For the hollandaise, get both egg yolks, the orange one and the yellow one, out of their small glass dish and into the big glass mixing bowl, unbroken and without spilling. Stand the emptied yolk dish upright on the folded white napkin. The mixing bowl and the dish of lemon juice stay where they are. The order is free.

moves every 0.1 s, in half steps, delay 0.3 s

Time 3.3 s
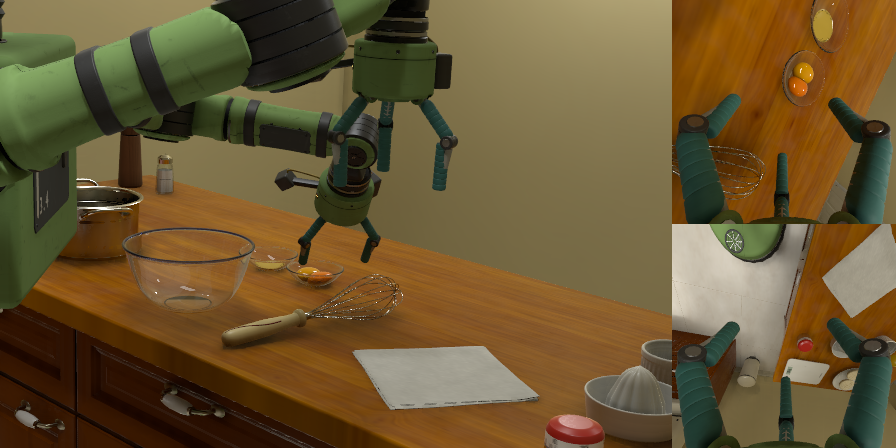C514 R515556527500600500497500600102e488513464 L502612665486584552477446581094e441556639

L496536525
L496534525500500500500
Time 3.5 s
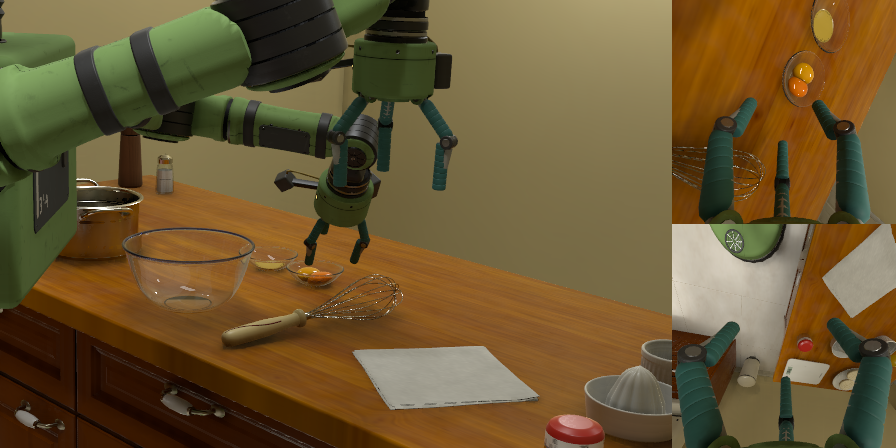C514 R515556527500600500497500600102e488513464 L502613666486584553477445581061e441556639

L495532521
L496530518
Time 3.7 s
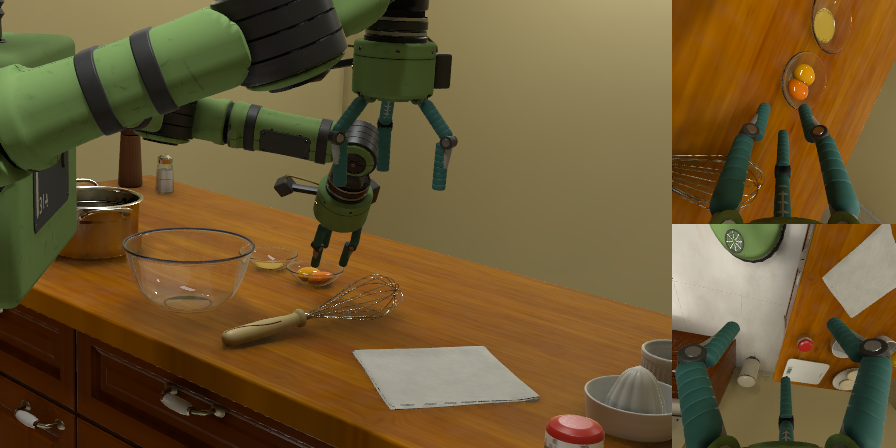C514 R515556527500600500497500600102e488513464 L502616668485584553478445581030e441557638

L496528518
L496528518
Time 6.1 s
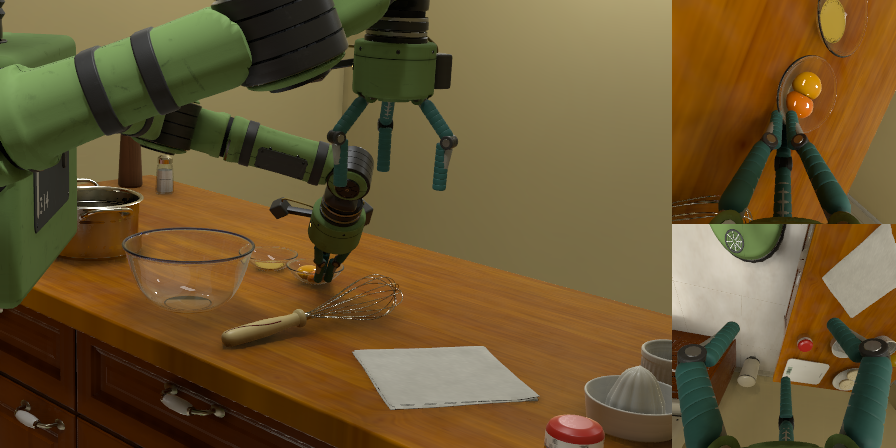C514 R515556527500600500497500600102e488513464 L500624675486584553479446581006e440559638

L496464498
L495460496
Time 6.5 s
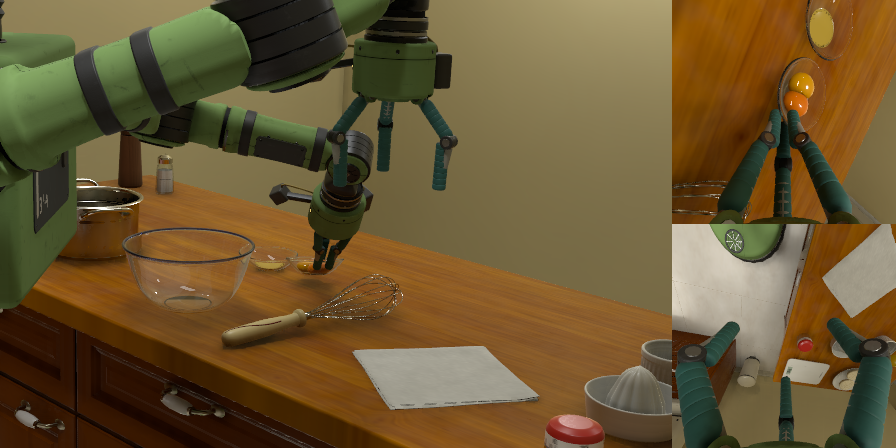C514 R515556527500600500497500600102e488513464 L500619675486584552478446581011e440557639

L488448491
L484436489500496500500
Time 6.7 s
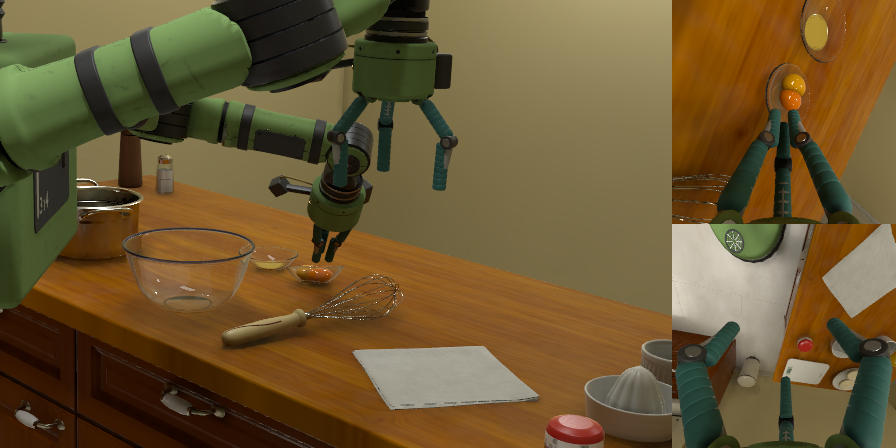C514 R515556527500600500497500600102e488513464 L499616675485584552478446581011e439556639

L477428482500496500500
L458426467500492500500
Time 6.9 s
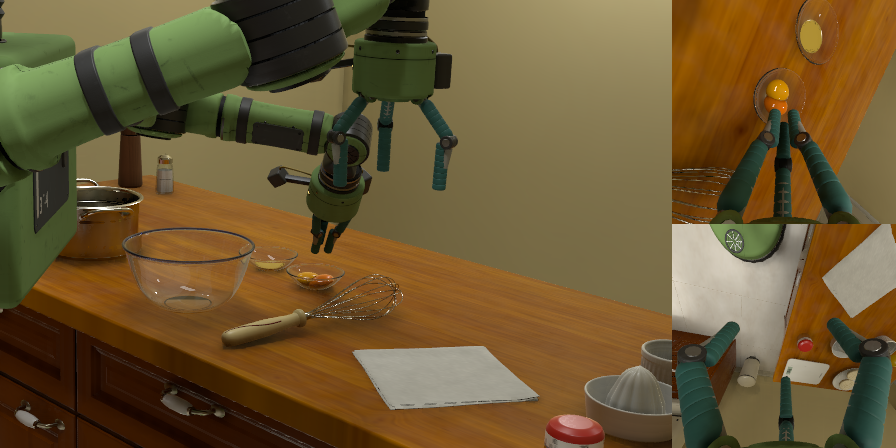C514 R515556527500600500497500600102e488513464 L499612674485584553478445581011e438555640

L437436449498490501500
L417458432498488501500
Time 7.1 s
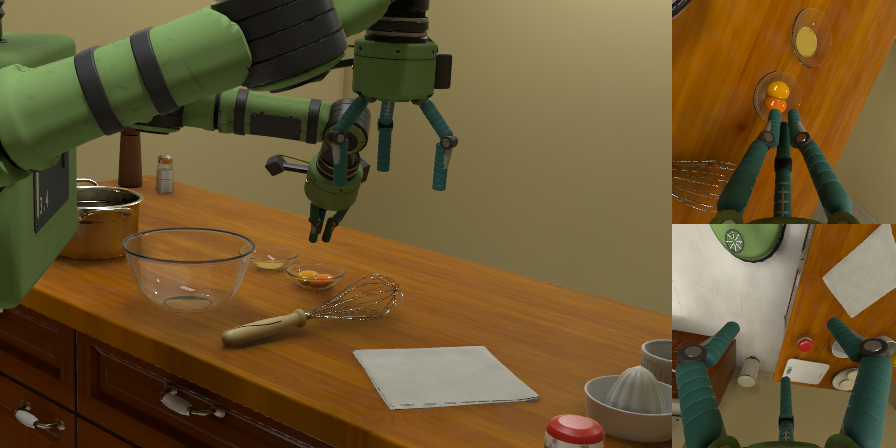C514 R515556527500600500497500600102e488513464 L498606673485584552477446581011e436553641

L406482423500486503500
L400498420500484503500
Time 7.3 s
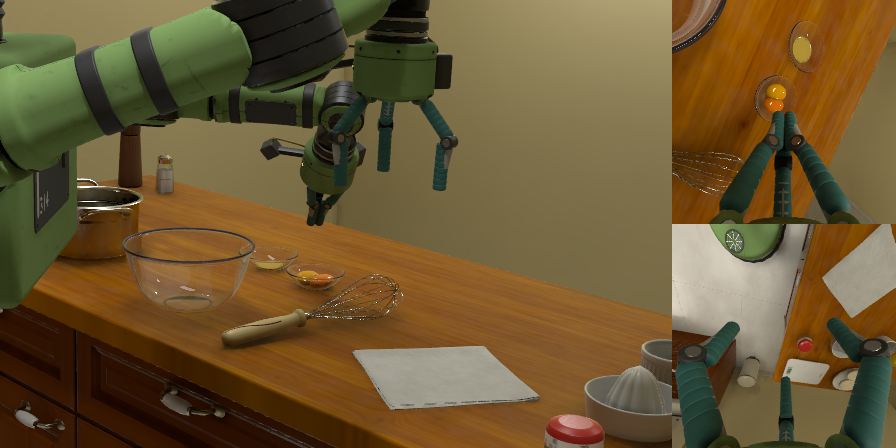C514 R515556527500600500497500600102e488513464 L495600671485584552475446580002e433550642

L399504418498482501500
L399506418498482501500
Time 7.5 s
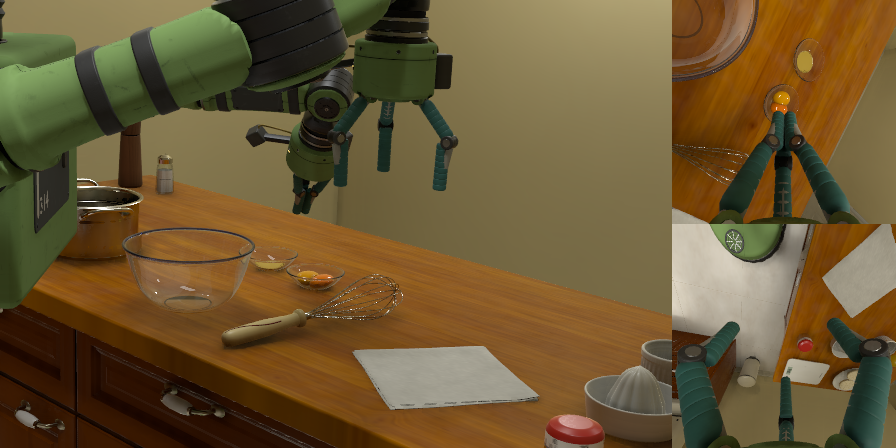C514 R515556527500600500497500600102e488513464 L488595665483584552473446579002e428547643

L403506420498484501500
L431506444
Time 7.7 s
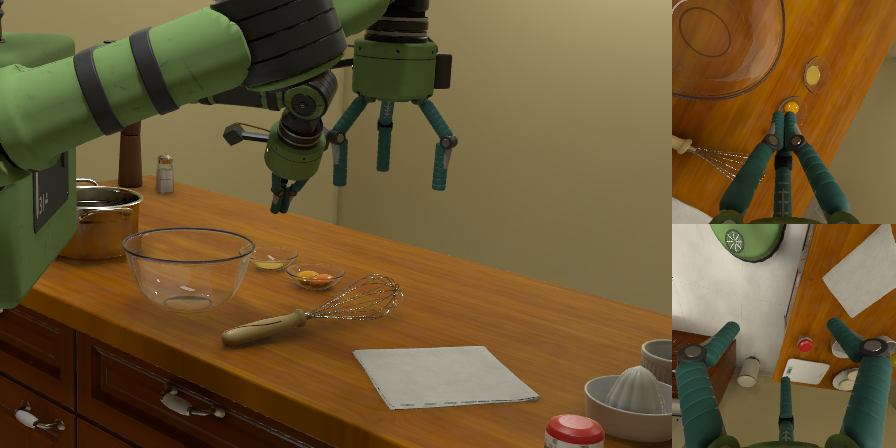C514 R515556527500600500497500600102e488513464 L478594657480584551469445578002e420543644

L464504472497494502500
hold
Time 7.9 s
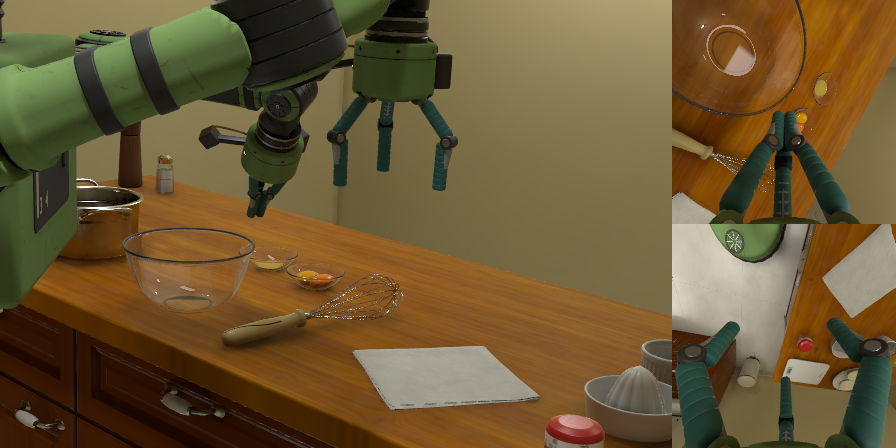C514 R515556527500600500497500600102e488513464 L471594651478584550466445576002e417541644

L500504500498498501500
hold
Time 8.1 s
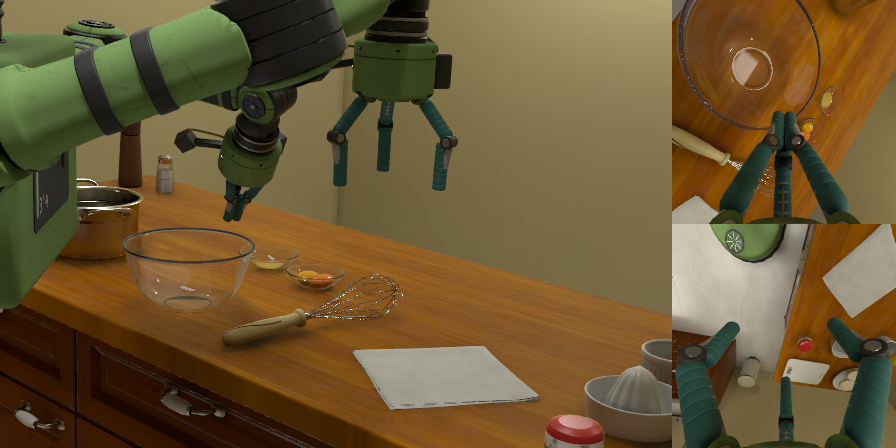C514 R515556527500600500497500600102e488513464 L463595644476584549463445575002e413538644

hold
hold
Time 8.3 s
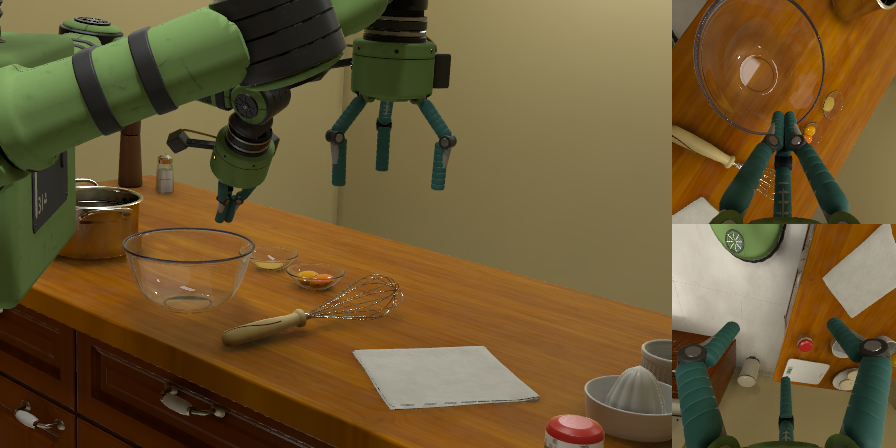C514 R515556527500600500497500600102e488513464 L462595644475584548462446575002e413538644

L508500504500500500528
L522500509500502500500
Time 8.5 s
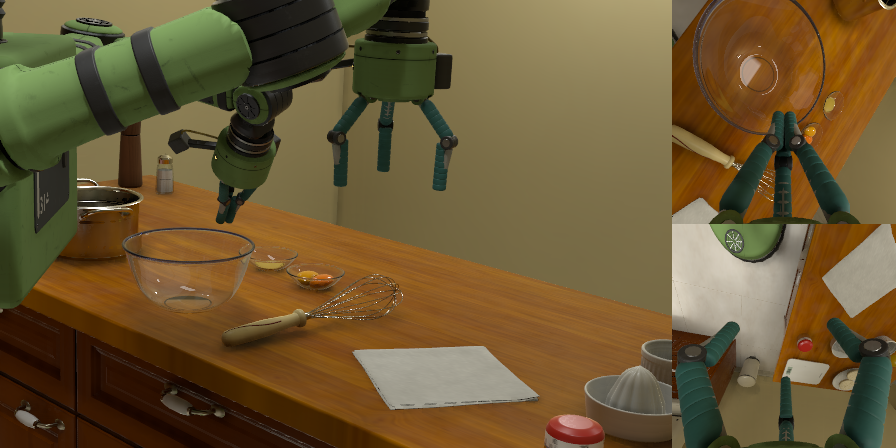C514 R515556527500600500497500600102e488513464 L462595644475584548462446575002e413538644

L545500521500504500500
L564500530500506500500
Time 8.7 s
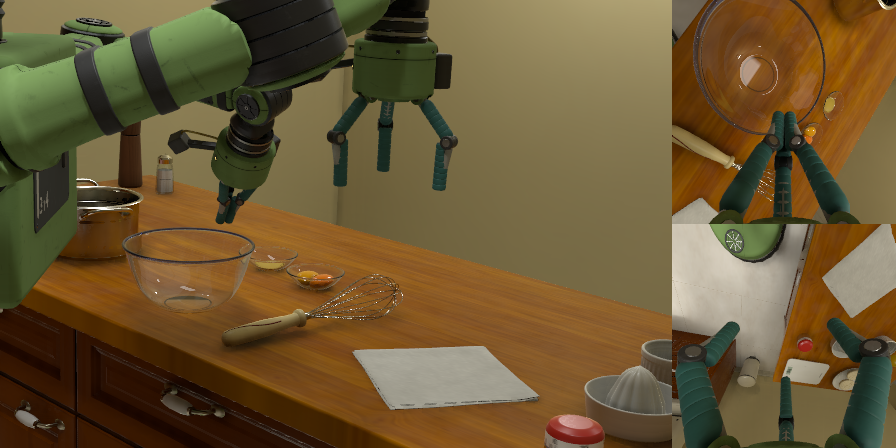C514 R515556527500600500497500600102e488513464 L462595644475584548462446575002e413538644

L585504541500506500500
L599508546500508500500
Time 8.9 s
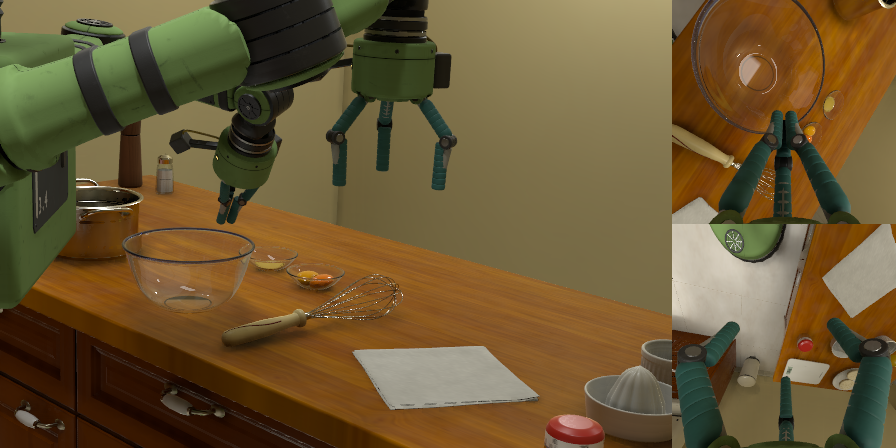C514 R515556527500600500497500600102e488513464 L463595645475584548462446575012e414539644

L606522549502508499500
L605534547502510499500
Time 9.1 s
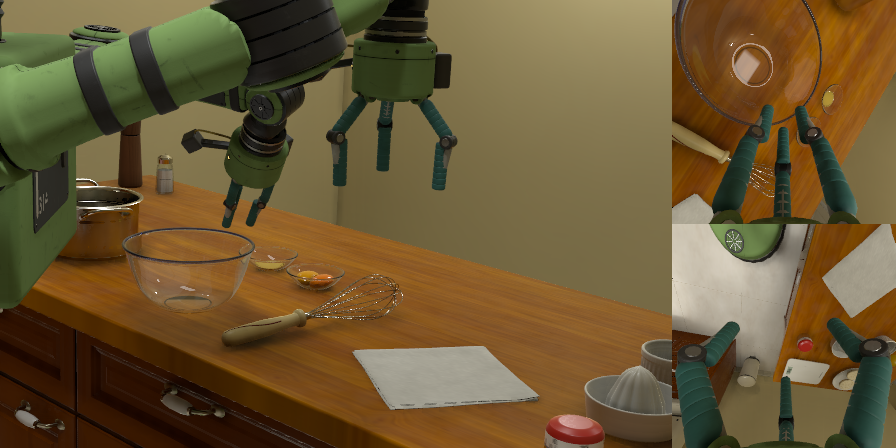C514 R515556527500600500497500600102e488513464 L469595647476584549464446576030e417541644

L598552544502508499500
L589566539502508499500
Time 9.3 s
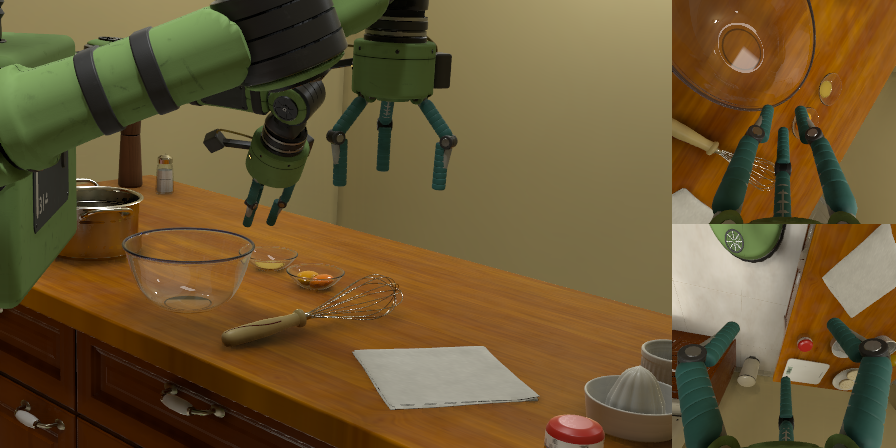C514 R515556527500600500497500600102e488513464 L477596651477584549465446577030e423545644

L572572534502508499500
L557570527
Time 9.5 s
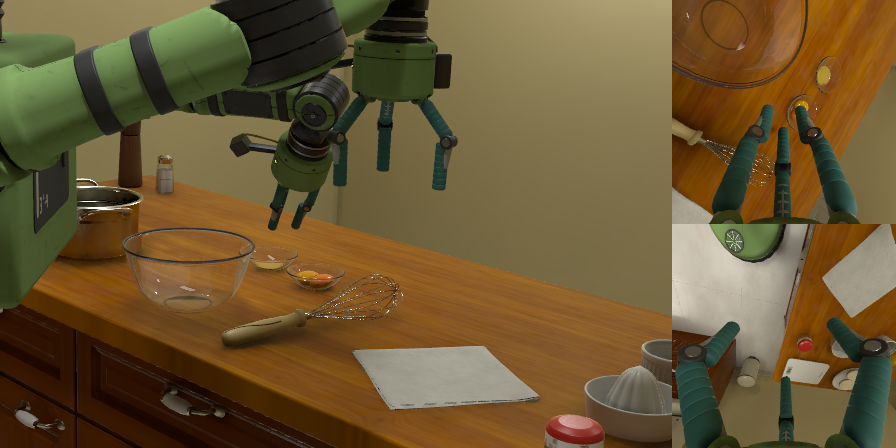C514 R515556527500600500497500600102e488513464 L488599656478584549468446578030e434552642

L539556519
L526540511503504498500
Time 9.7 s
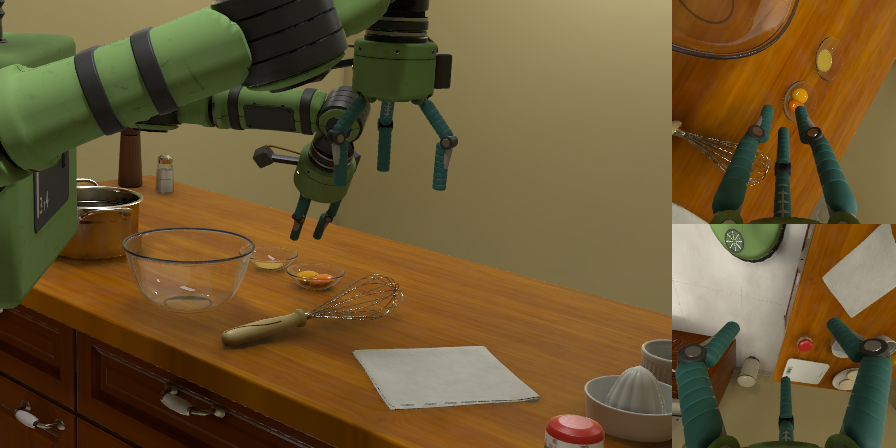C514 R515556527500600500497500600102e488513464 L494604659479584550469446578030e437554640

L514520505
hold
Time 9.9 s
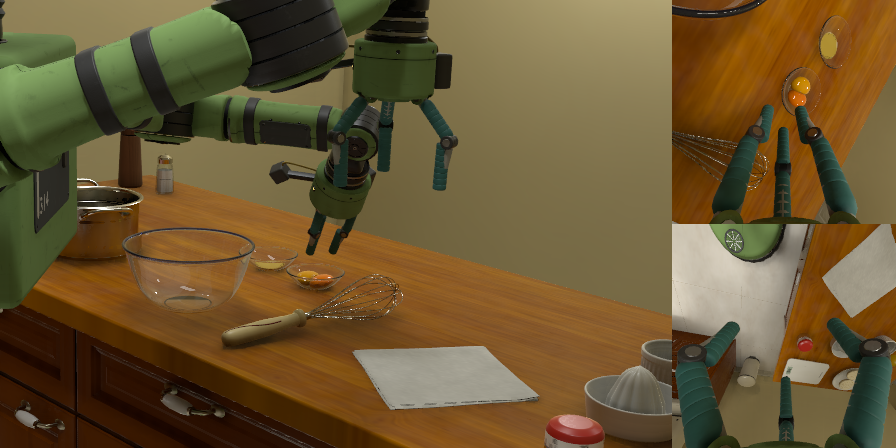C514 R515556527500600500497500600102e488513464 L500610662479584550470446579030e442557638

L501502502
hold
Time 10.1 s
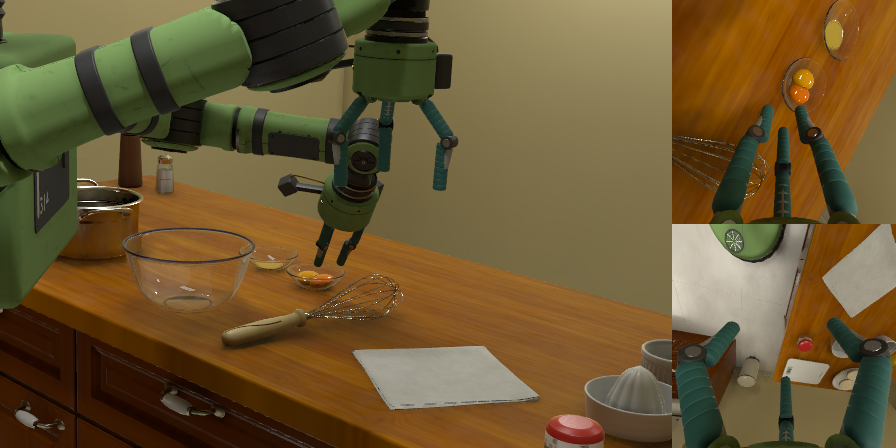C514 R515556527500600500497500600102e488513464 L503615663480584551471445579030e444560636

hold
L499510508
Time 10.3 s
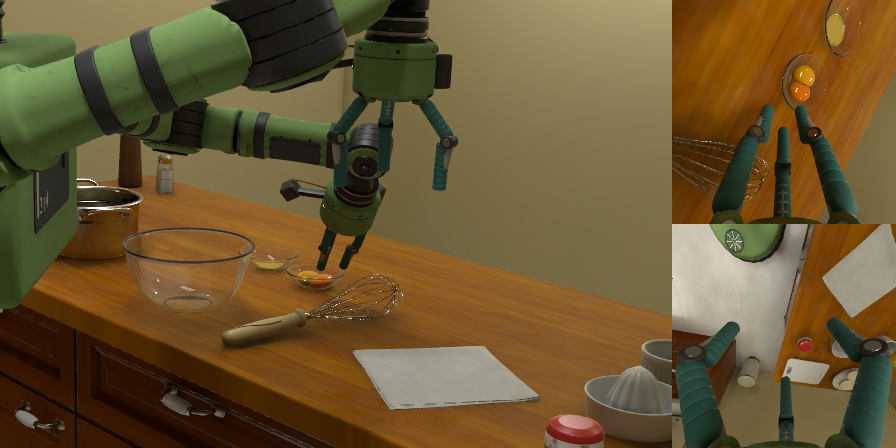C514 R515556527500600500497500600102e488513464 L503615663481584551471445579030e444560636

L498520514
L497534522
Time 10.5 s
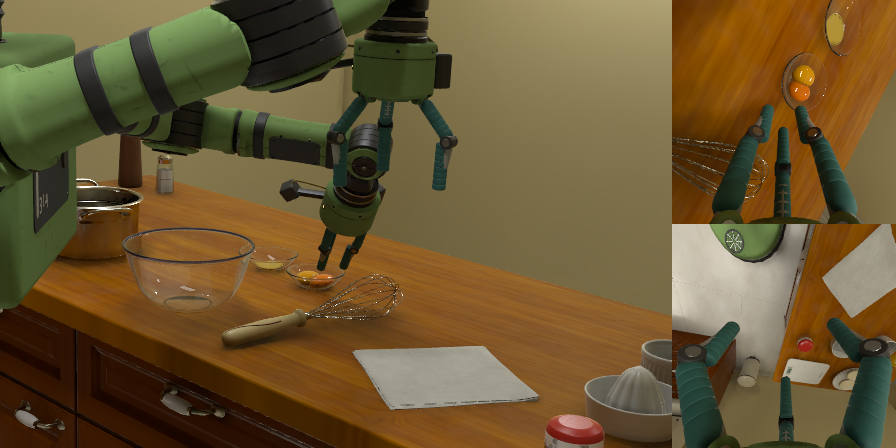C514 R515556527500600500497500600102e488513464 L503615663481584552471445578030e444560636

L496542528497500500500
L496542528
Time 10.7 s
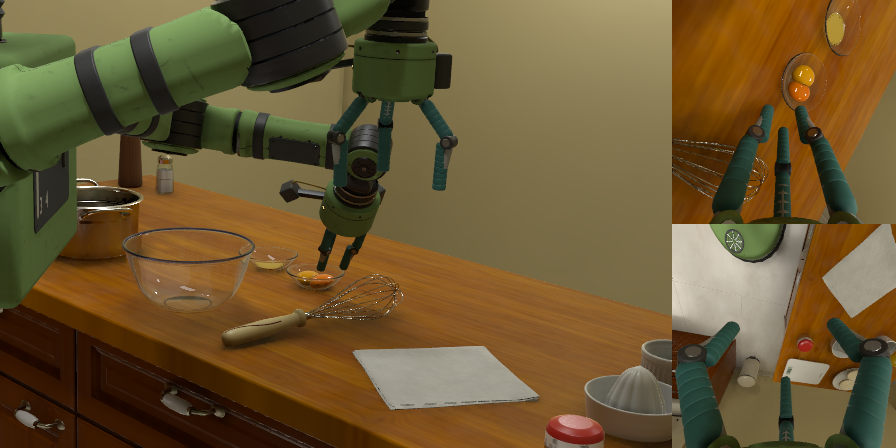C514 R515556527500600500497500600102e488513464 L503616664481584552471445578030e444560636

L493538525
L493532518
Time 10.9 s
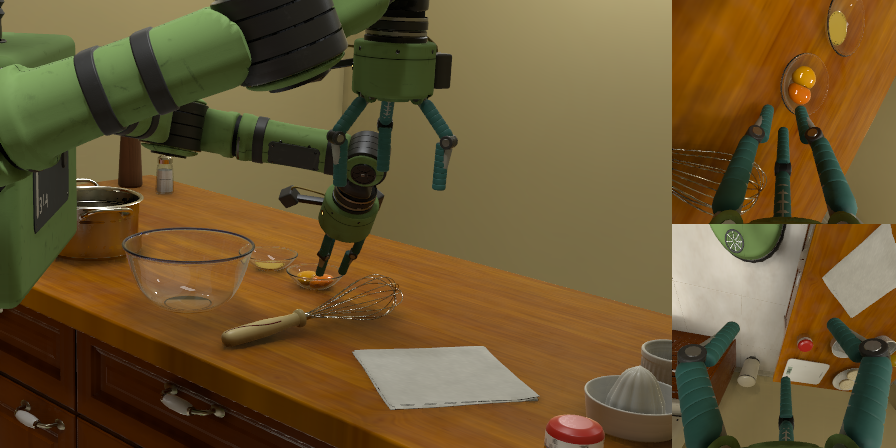C514 R515556527500600500497500600102e488513464 L503619666481584551471445578030e444561636

L495524514502500499500
L496514508
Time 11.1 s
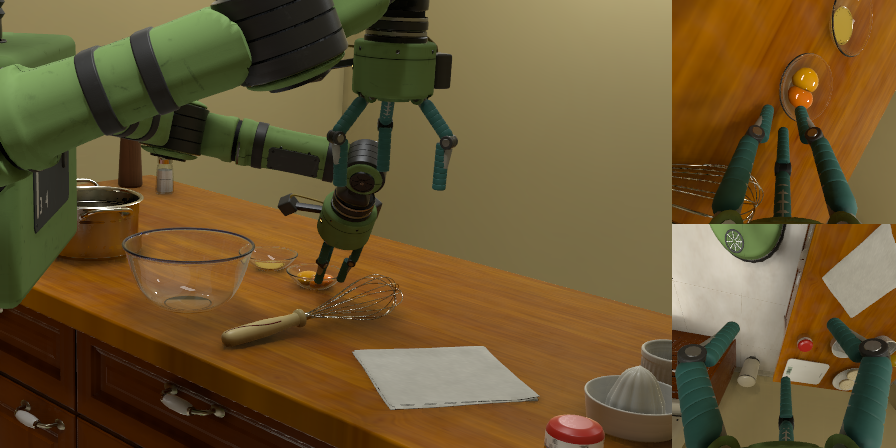C514 R515556527500600500497500600102e488513464 L502623668481584550471446579030e444562636

hold
hold
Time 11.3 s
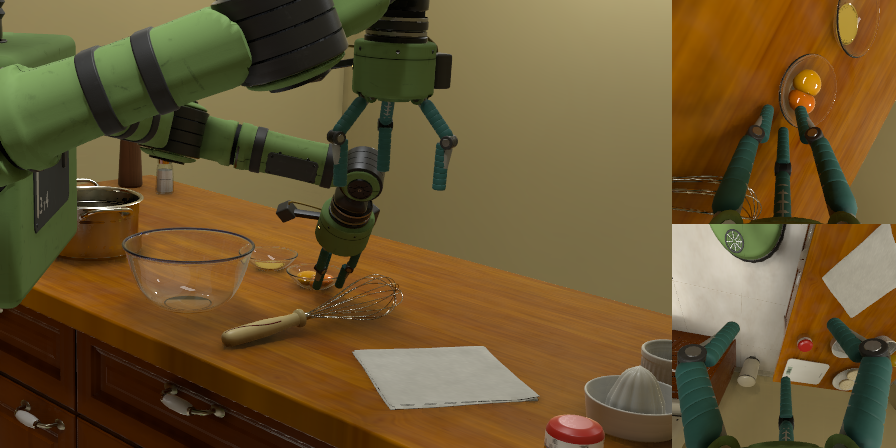C514 R515556527500600500497500600102e488513464 L501626670481584551471446579030e444563636

L500500500
hold
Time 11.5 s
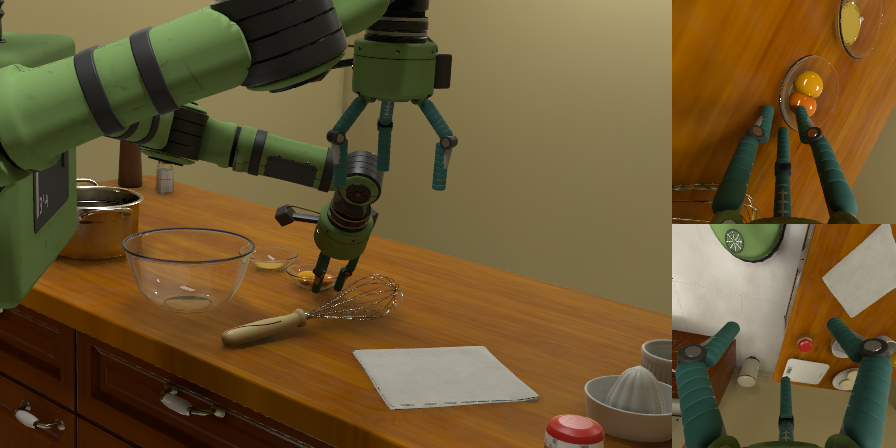C514 R515556527500600500497500600102e488513464 L501627671481584551471446579030e444563635

L500500500500500500470
hold
hold
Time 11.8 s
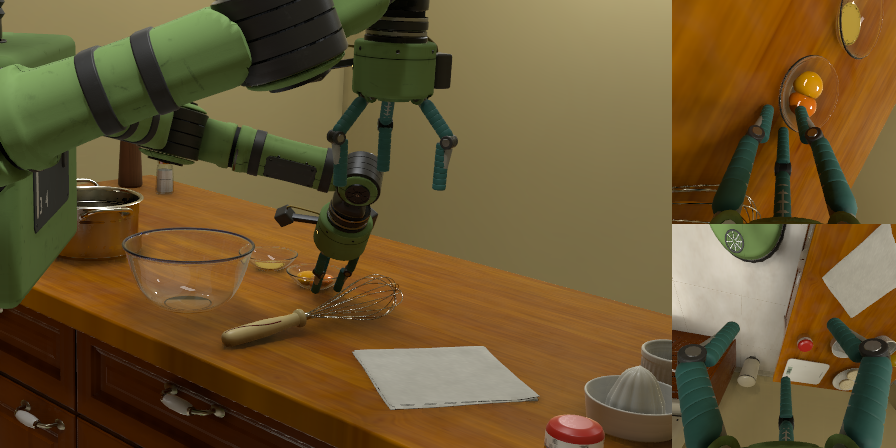C514 R515556527500600500497500600102e488513464 L501627671481584551471446579030e444563636

hold
hold
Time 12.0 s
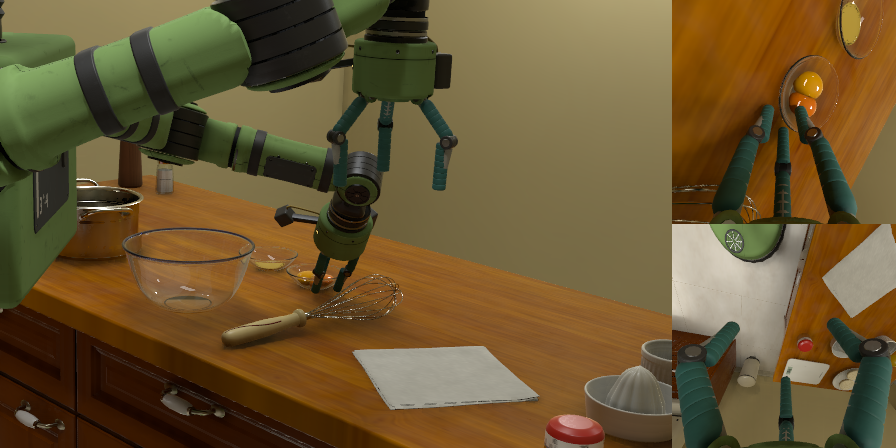C514 R515556527500600500497500600102e488513464 L501627671481584551471446579015e444563636

hold
hold
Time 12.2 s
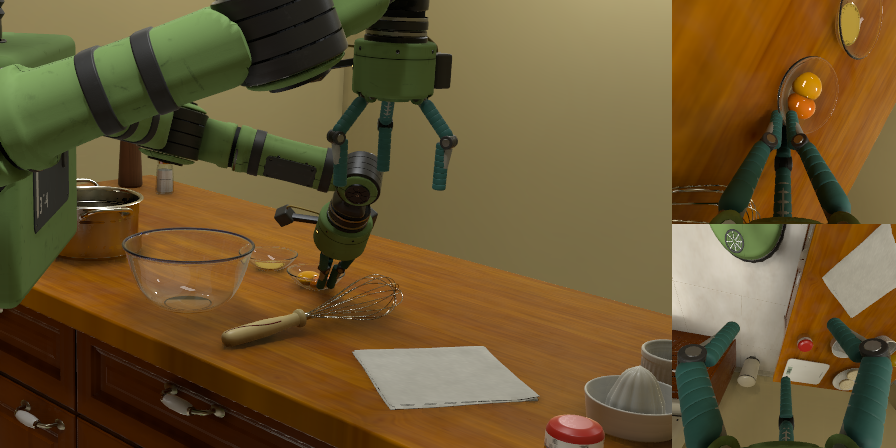C514 R515556527500600500497500600102e488513464 L501627671481584551470446579005e444563636

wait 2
L502494499
L502486499
L501476502
L498470501
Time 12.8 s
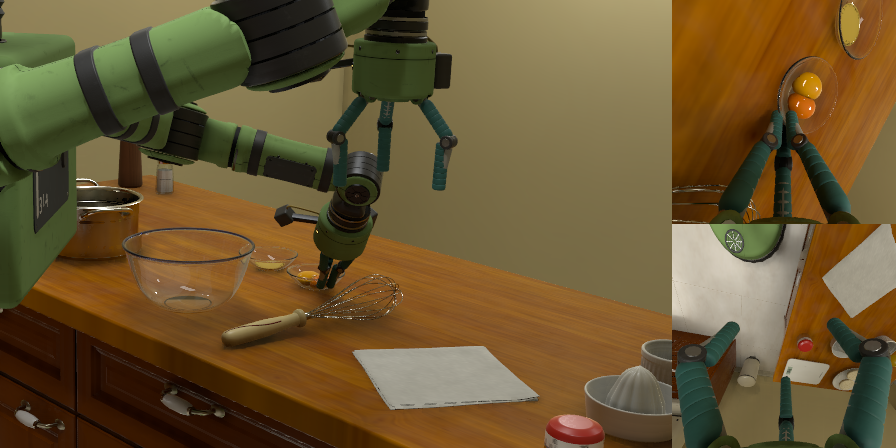C514 R515556527500600500497500600102e488513464 L501627671481584551470446579005e444563636

L497466500
L496466498e496478508
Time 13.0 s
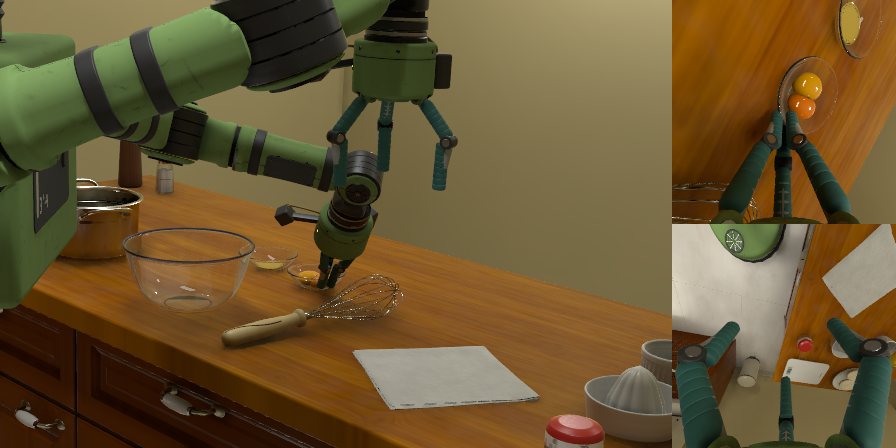C514 R515556527500600500497500600102e488513464 L501626670482584551471446579005e444563636

L496466498e496480508
L496466498
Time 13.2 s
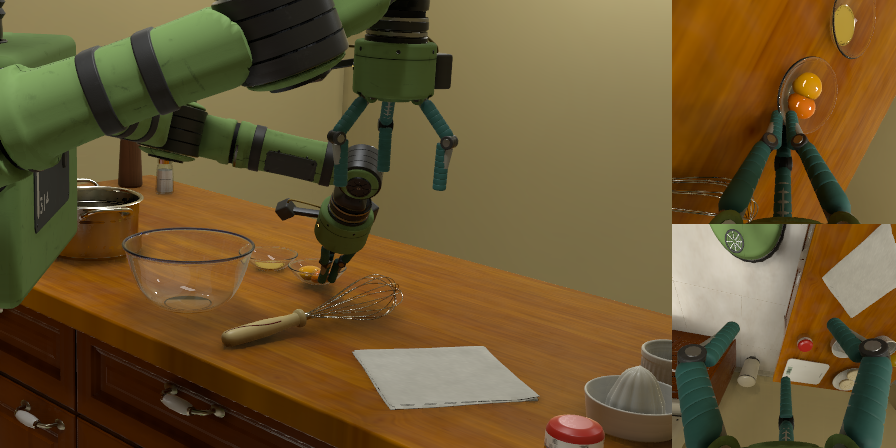C514 R515556527500600500497500600102e488513464 L501623671482584551471446579005e443561636

L495462496
L494458495
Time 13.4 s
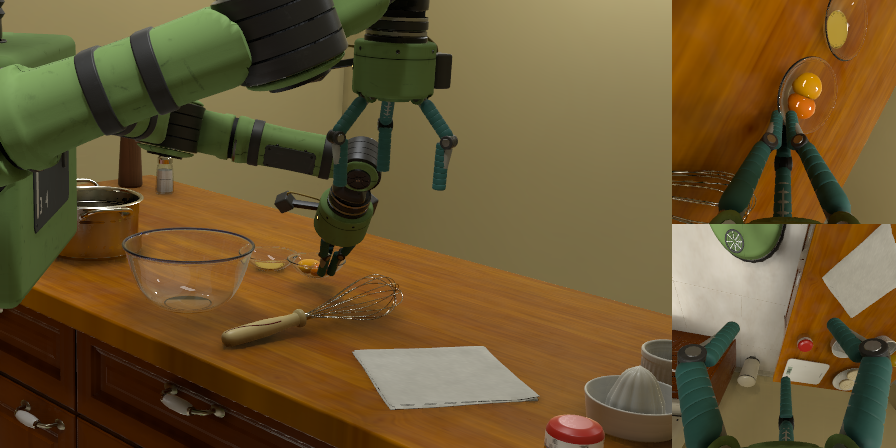C514 R515556527500600500497500600102e488513464 L501621670482584551471446579005e443561637

L491452494500498500500
L489446496
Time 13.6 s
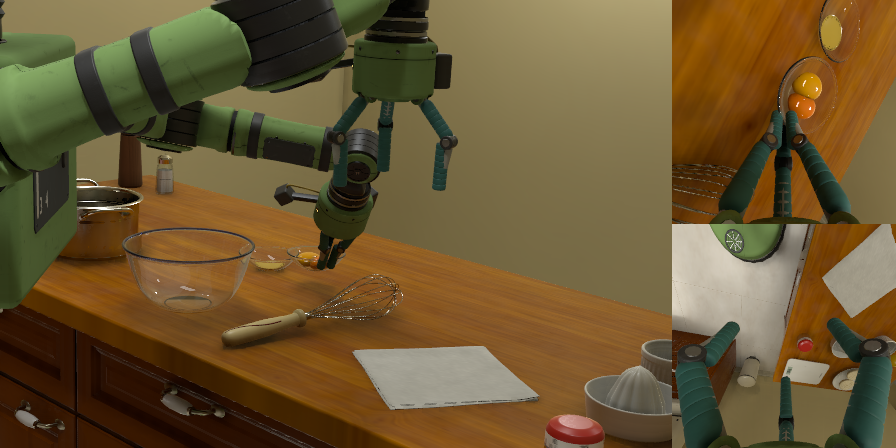C514 R515556527500600500497500600102e488514464 L501618670482584551471446579005e442559637

L486436491
L478428484500498503500
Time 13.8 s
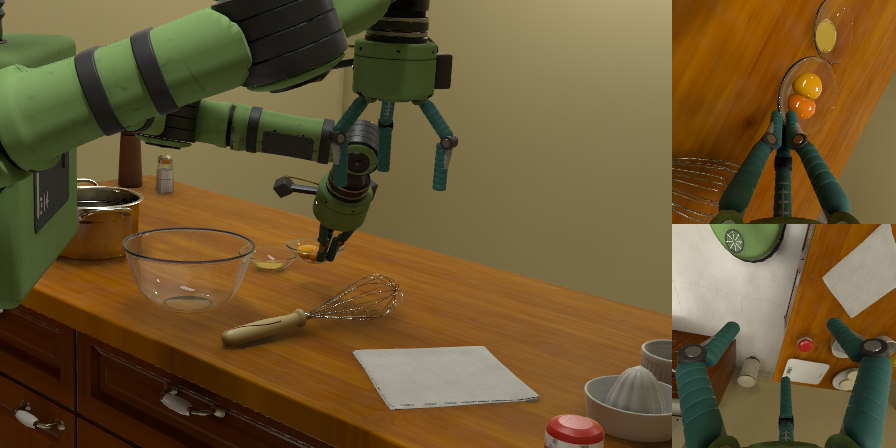C514 R515556527500600500497500600102e488514464 L500613670482584551471446579005e441557638

L459426471501496502500
L438432456501494502500
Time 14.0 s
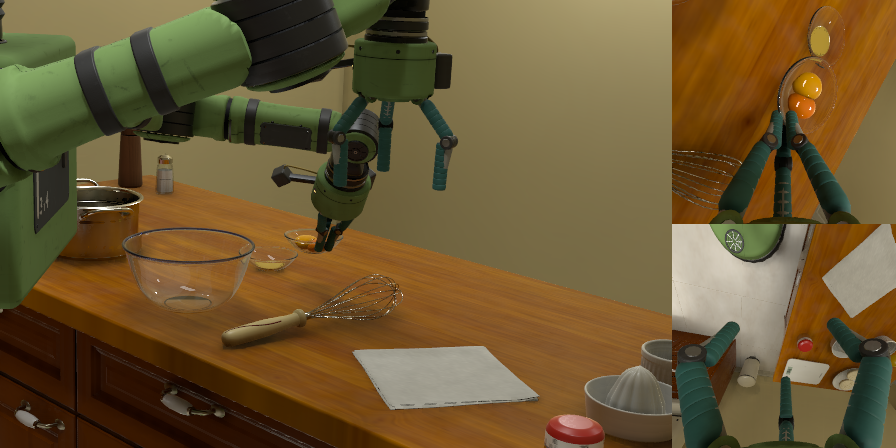C514 R515556527500600500497500600102e488514464 L499610669481584551470446579005e440556639

L415454443500492500500
L404476434498490501500
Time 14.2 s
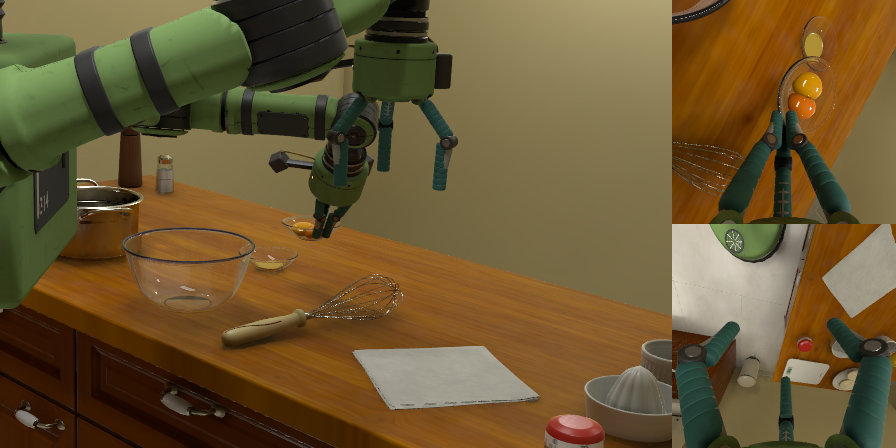C514 R515556527500600500497500600102e488514464 L497602668481584550470446579005e437553640

L396496430500488503500
L395504426498488504500
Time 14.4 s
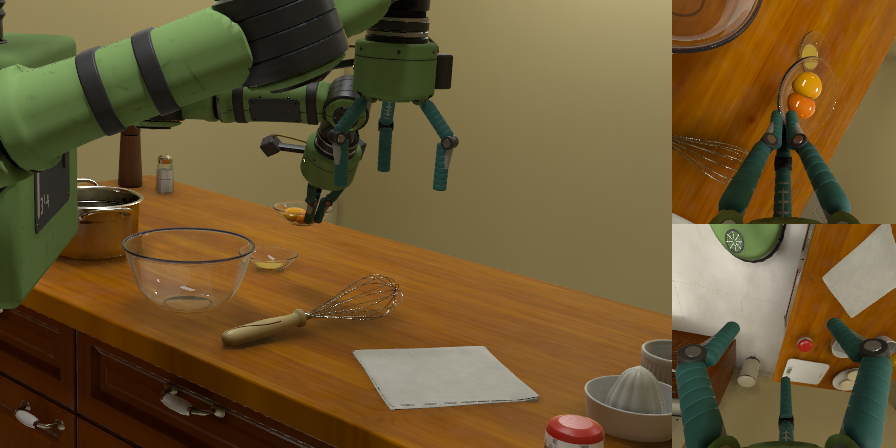C514 R515556527500600500497500600102e488514464 L493597665480584551469446578005e435551641

L395506426498488504500
L395506426497490502500
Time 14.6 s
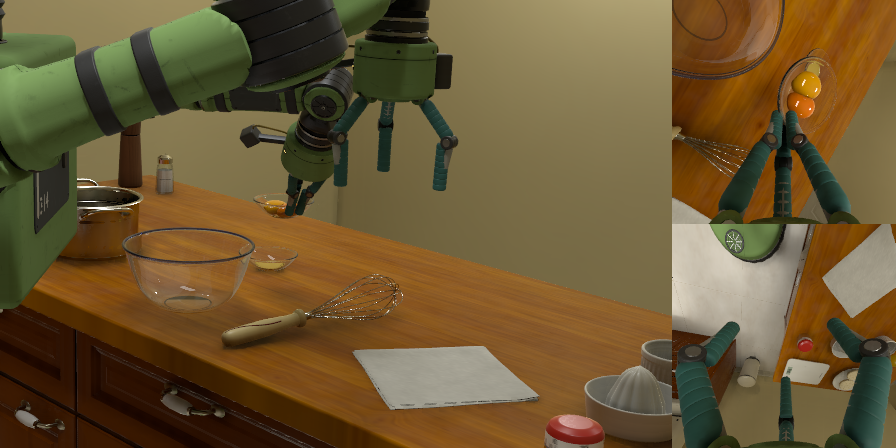C514 R515556527500600500497500600102e488514464 L485594659480584550467446577005e428548643

L403506433498490501500
L413504440498490501500
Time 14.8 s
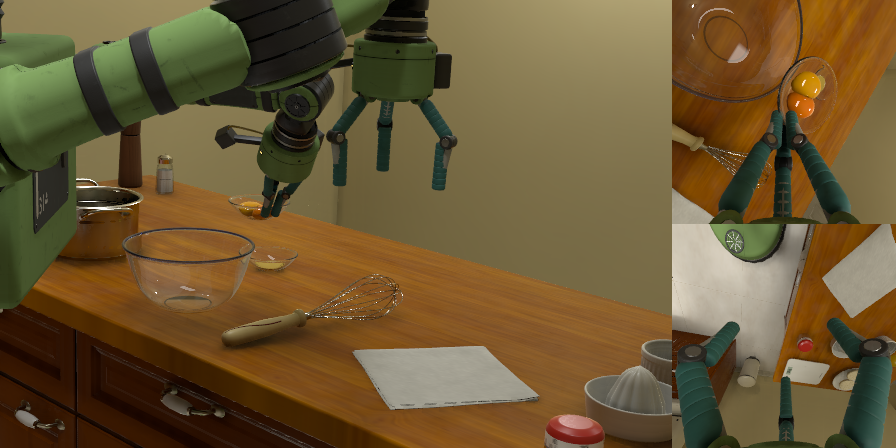C514 R515556527500600500497500600102e488514464 L476594653478584550464445576005e422544644

L434504454
L456504468
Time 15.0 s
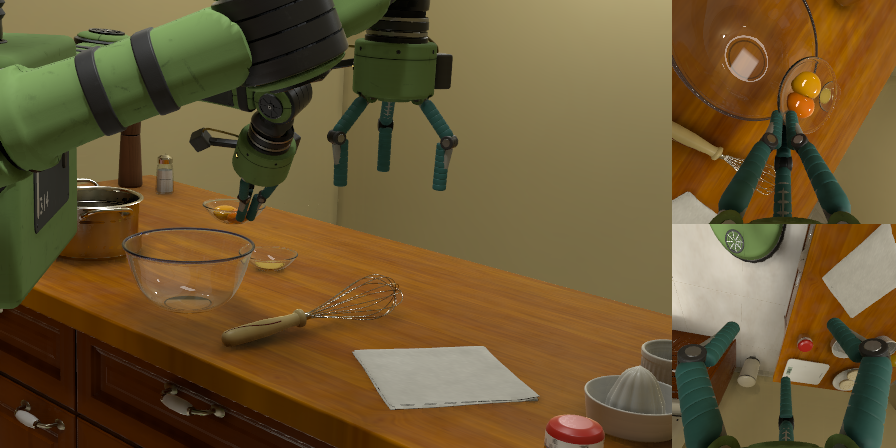C514 R515556527500600500497500600102e488514464 L465595645476584549462446575005e414538644

L478504484498496501500
hold
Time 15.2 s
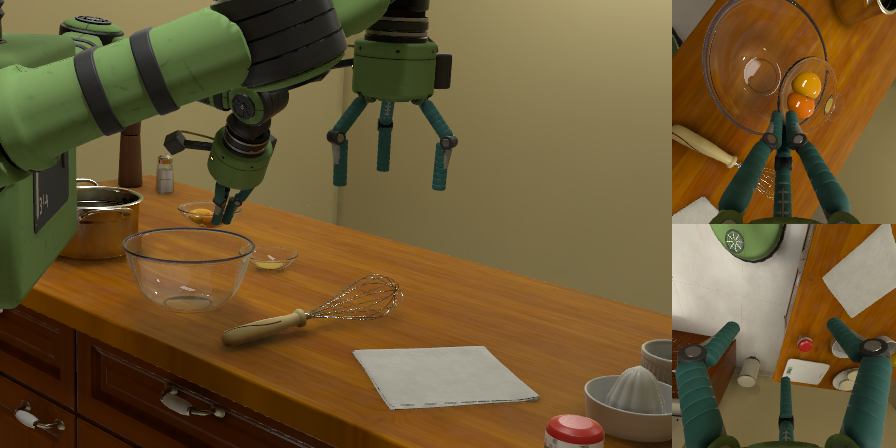C514 R515556527500600500497500600102e488514464 L458595640474584548460446574005e410535644

hold
hold
